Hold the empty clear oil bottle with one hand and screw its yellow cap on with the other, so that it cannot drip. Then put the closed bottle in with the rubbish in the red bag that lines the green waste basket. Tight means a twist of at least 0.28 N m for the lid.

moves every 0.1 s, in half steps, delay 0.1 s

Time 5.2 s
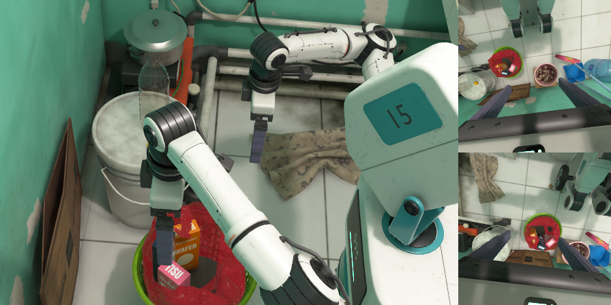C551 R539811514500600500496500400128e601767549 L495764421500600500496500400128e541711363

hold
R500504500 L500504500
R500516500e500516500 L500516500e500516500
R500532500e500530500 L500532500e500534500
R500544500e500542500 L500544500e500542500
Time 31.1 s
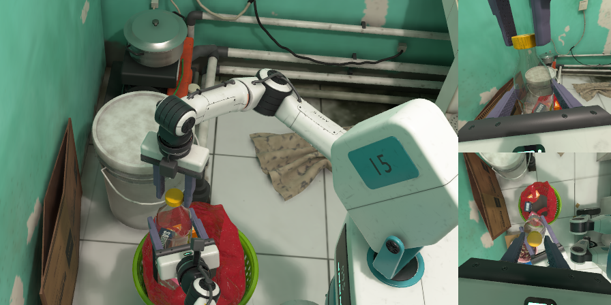C551 R495815472500600500596500473052e543779520 L493843479471531591595500531084e520793349

R499500502500412500500e523446508
R500500500499404502500e521454507
R500498500497402501500
R500500500500402500500e498502499
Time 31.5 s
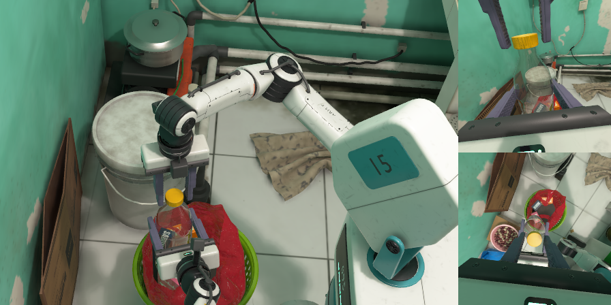C551 R495815472500600500593500538052e547769521 L493843479471531591595500531084e520793349

R499502502500402500500
R500500500500402500500e500502500
R500500500500406500500e504488500
R501498498500422500500
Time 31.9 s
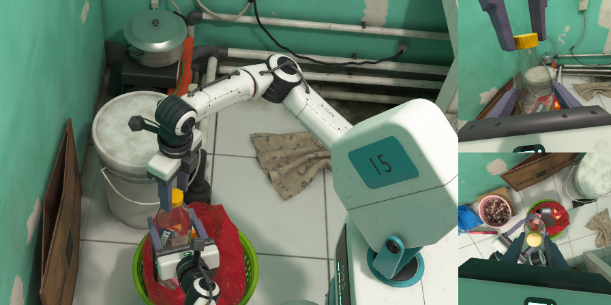C551 R495815472500600500543500590052e547769522 L492843479471531591595500531084e520793349

R500498500500444500500
R500500500500470500500
hold
hold
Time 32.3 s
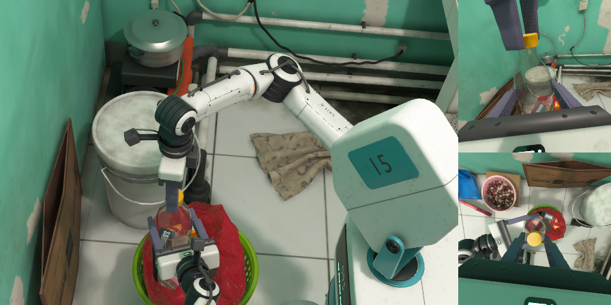C551 R495815472500600500508500600052e547769521 L493843479471531591595500531084e520793349

R500500500500502500476
hold
R500500500500500500500
hold
hold
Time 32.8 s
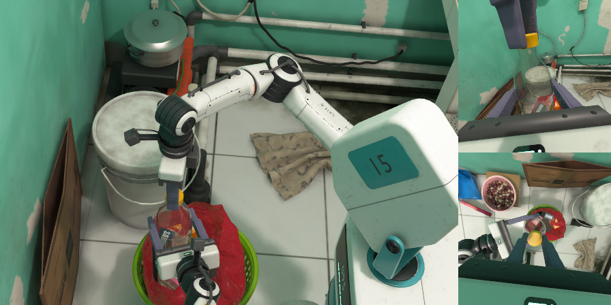C551 R495815472500600500509500600038e547769521 L493843479471531591595500531084e520793349

hold
R500500500500522500500
R500500500500550500500e506492502
R500500500500576500500
R500500500500596500500
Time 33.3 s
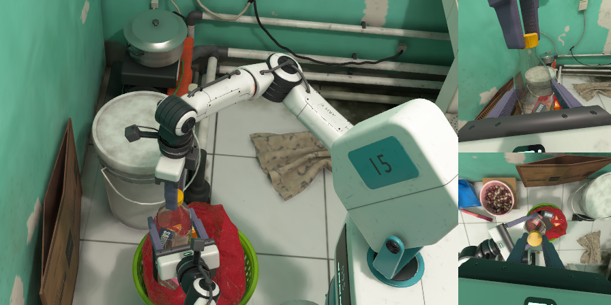C551 R495815472500600500527500596038e547768521 L493843479471531591595500530084e520793349

R498502499500606500500e506488501
R500502500500608500500
R500500500502608501500
R499500502502610501500e506486501
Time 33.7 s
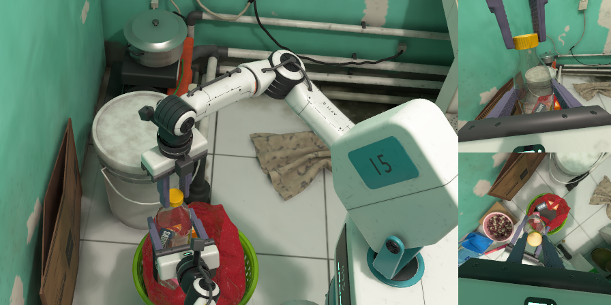C551 R495815472501600500586500551038e548766521 L493843479471531591595500530084e520793349

R499502502502610501500
R499502502501610503500
R499502502502610501500e506490501
R499500502502610501500
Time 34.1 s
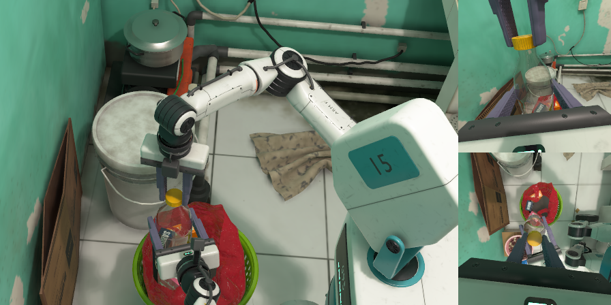C551 R495815472500600499592499460038e549763521 L493843479471531591595500530084e520793349

R499500502502610501500e506482496
R499502502502610501500
R499500502502610501500
R500502500502610501500e506484496
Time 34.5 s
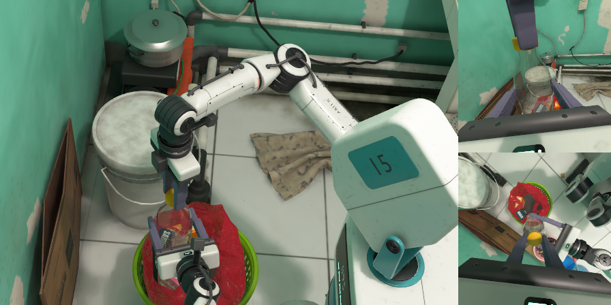C551 R495815472500600499542499409038e550761521 L493843479471531591595500530084e520793349

R500502500502608501500
R499500502503608499500
R501500503501610498500e504484495
R501500503502610501500
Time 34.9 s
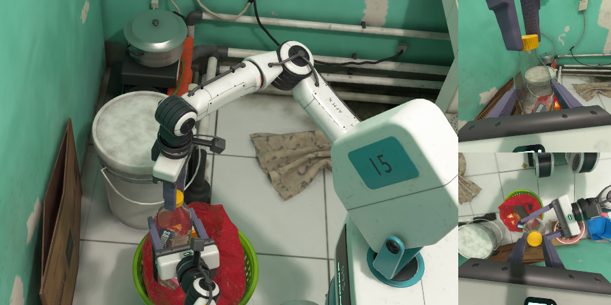C551 R495816471500600499461500408038e551758520 L493843479471531591595499531084e520793349

R502502501502610501500e507480494
R500502500501608498500
R500500500501598498500
R500502500501586498500e505486493
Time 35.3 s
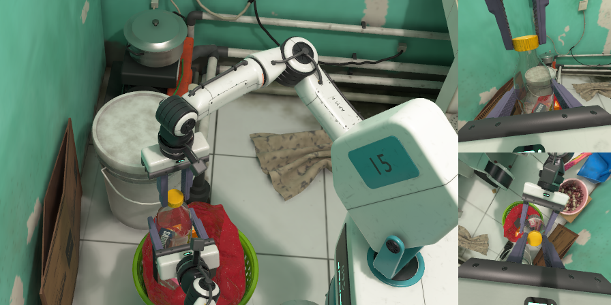C551 R495816472500600500403500475038e553754519 L493843479471531591595499530084e520793349

R500500500500570500500
R500500500500554500500
R500500500500542500500
R500500500500532500500
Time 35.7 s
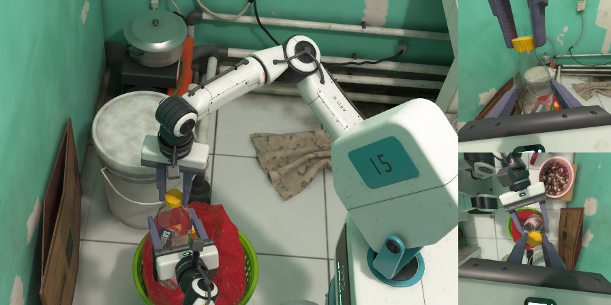C551 R495816472500600500402500518038e554752519 L493843479472531591596500529084e520793348

R501500498498518499500
R501500498498508499500
hold
hold
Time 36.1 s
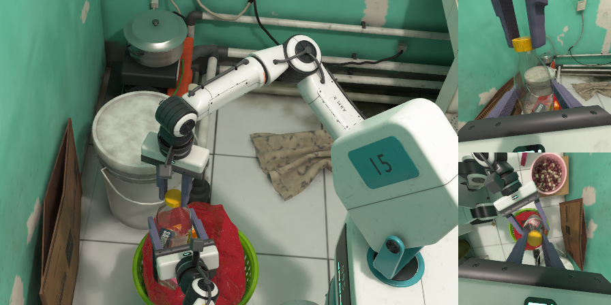C551 R495816472500600500405500531038e554752518 L493843479472531591596500529084e520793348

L497500501500496500540
L498500499500496500540
L498500499500498500540
L497500501500498500540
L499500502500498500539
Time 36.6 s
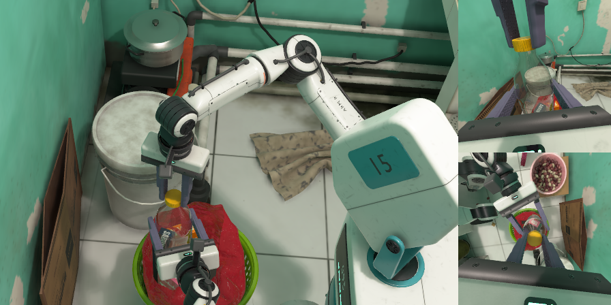C551 R495816471500600500405500532038e554752519 L492842479472531591595500530100e520793349

R499500502
hold
hold
L505500489
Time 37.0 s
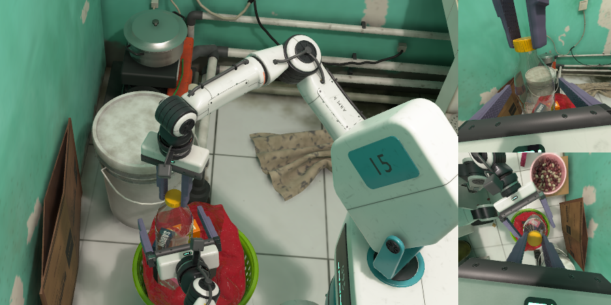C551 R495816472500600500405500533038e554752519 L492843479471531591595500531128e520793349

L511500470
L518500447
L524500428
R506500507 L533498418
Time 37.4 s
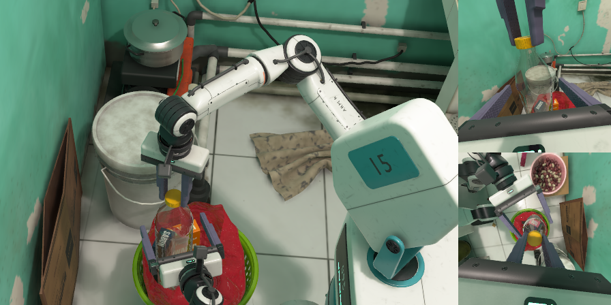C551 R495816472500600500405500533038e554752519 L495843472471531591595500531128e521792342

R517502520 L541492420
R533506540e535504535 L553484431
R548508562 L564476442
R558510573 L570470454
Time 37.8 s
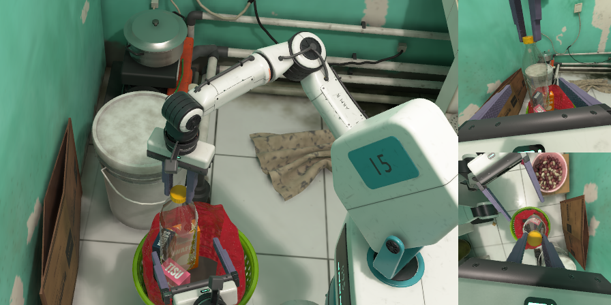C551 R500817478499600500405499533038e562754526 L506840454471531591595500531128e526788323

R561510576 L572466463
R557524570 L562472472
R545546558 L543482481
R527570538e531536529 L522492490
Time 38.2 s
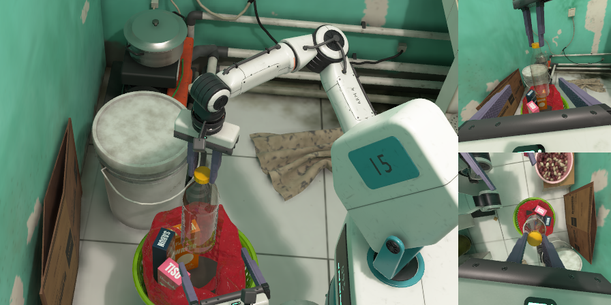C551 R511820492499600499405499533038e573760537 L518834446470531590595500531128e528782318

R513588516 L508496497
R503596503
R500598500e490544509
R498596499
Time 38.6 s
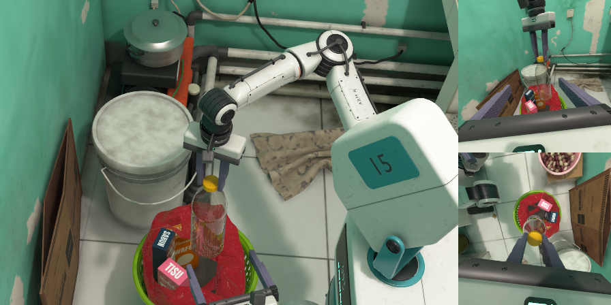C551 R515838497500600500405500533038e576768541 L521833445471531591595500531128e529781317

R500598500e491544507
R500598500
R500598500
R500592500e484536497
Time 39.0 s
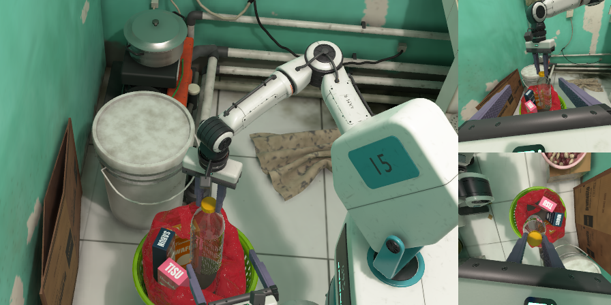C551 R515860497500600500405500533038e573777542 L521833445471531591595500531128e529781317

R500586500
R500574500
R500558500
R500542500
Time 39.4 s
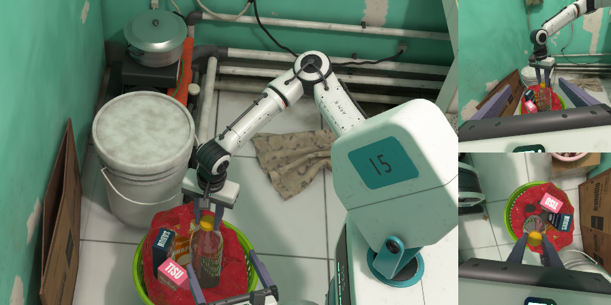C551 R515879497500600500405500533038e569784541 L521833445471531591595500531128e529781317

R500528500
R500514500
hold
hold
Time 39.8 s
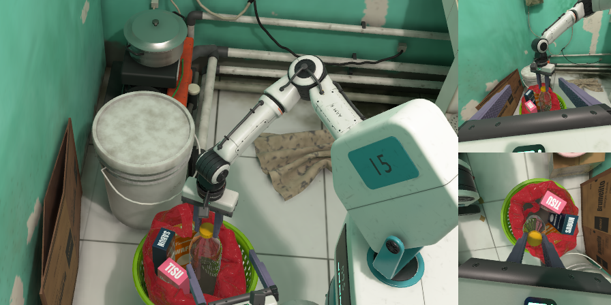C551 R515886497500600500406500533038e568786541 L521833445471531591595500531128e529781317

hold
R500502500
R500508500
R500510500
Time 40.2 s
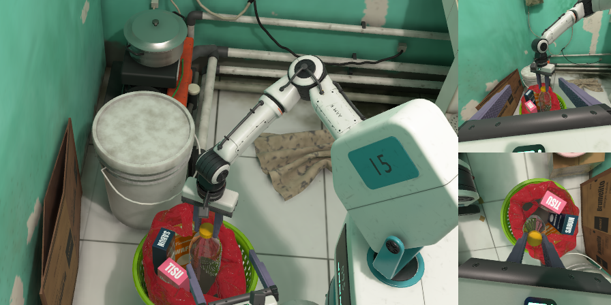C551 R515887497500600500406500533038e567787541 L521833445471531591595500531128e529781317

R500508500
R502510501
R500500500
hold
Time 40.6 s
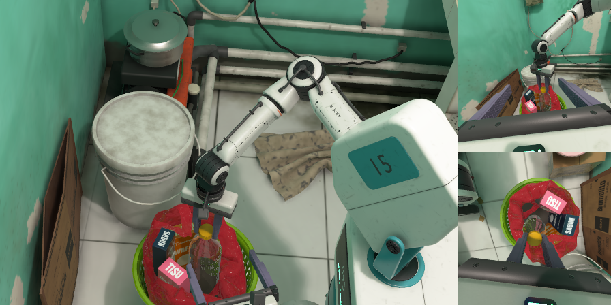C551 R515887497500600500405500533038e567787540 L521833445471531591595500531128e529781317

hold
hold
hold
hold
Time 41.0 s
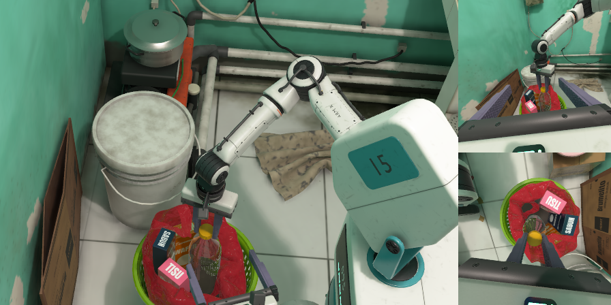C551 R515887497500600500406500533038e567787540 L521833445471531591595500531128e529781317

R502500501500500500532
hold
hold
hold
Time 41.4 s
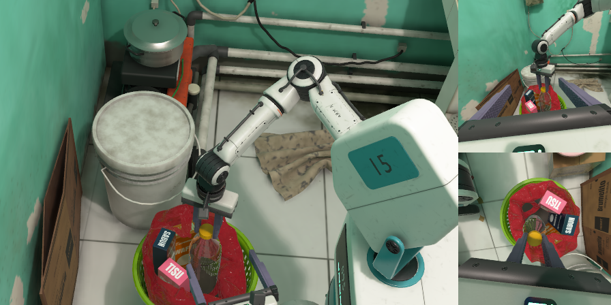C551 R515887497500600500406500533038e567787541 L521833445471531591595500531128e529781317

hold
hold
hold
R500486500
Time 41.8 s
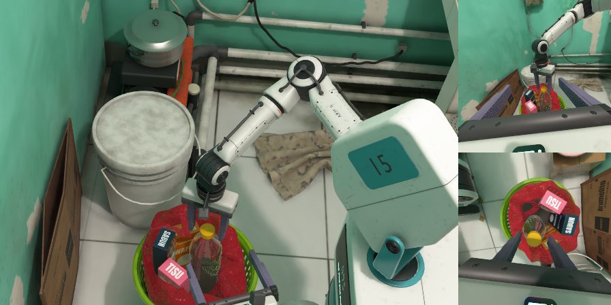C551 R515887497500600500406500533070e567787541 L521833445471531591595500531128e529781317

R500468500
R500438500
R498412499
R500400500501500498500
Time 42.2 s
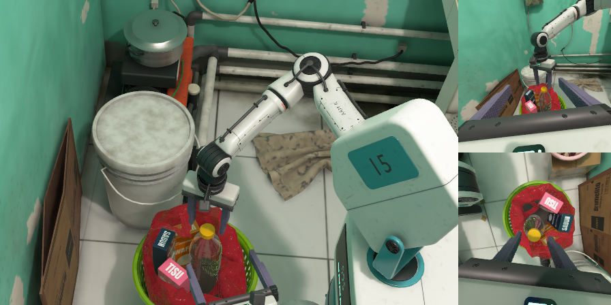C551 R515877497499600500406500533070e570785542 L521833445471531591595500530128e529781317

R500400500e517470505
R502420501e509472499
R500450500
R500476500
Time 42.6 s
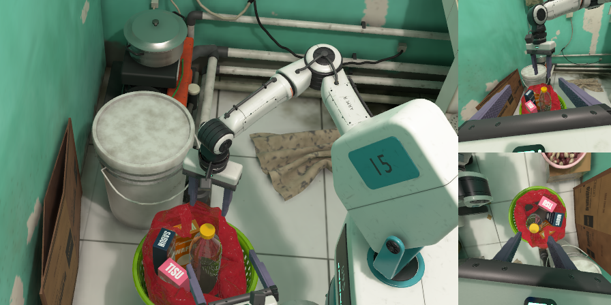C551 R515857497500600500405500533070e574779543 L521833445471531591595500531128e529781317

hold
hold
hold
hold
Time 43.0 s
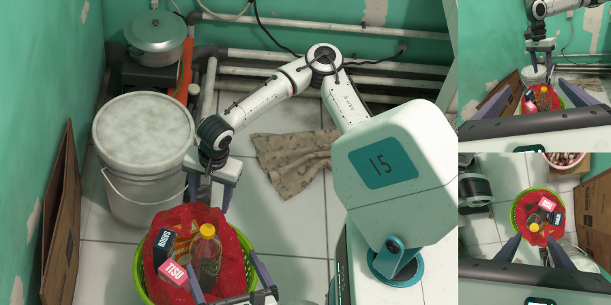C551 R515856497500600500405500533070e574779543 L521833445471531591595500531128e529781317

hold
hold
hold
hold
